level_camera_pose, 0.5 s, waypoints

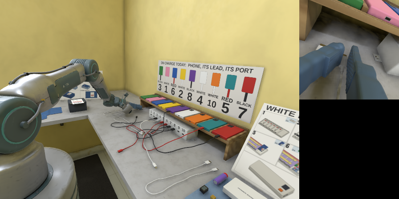R -59 386 1084, 88 31 36, 42 -12 -90, 10. Base. Camera 426, 1 28 96, 100 -4 0
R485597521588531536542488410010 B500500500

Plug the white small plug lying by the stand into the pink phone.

R480578517585529544549487414008
